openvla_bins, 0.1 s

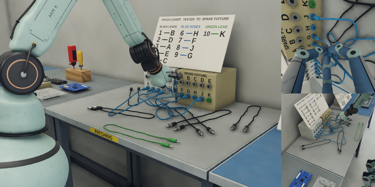R 129 -9 1228, 48 56 67, -76 66 0, 8, tips 0 -13 147, 11 3 144, -12 3 144. Base. Camera 415, -4 -96 -26

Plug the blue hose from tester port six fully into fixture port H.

139 134 134 131 117 113 0 128 128 128 128 128 128 128 128 128 128 128 128
